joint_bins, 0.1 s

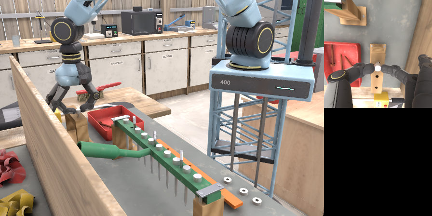R joints 28 39 -30 105 27 43 -38, 473 -502 123, 0 0 -100, 82 -57 0, 14, tips 0 -20 157, 30 112 167, 0 17 159, -30 111 167. Torso joints 523. Camera 1210 144 495, -85 -38 -36, -40 92 -1

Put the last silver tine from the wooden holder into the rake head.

126 123 125 127 124 134 131 0 128 129 128 128 126 129 128 128 128 128 126 129 128
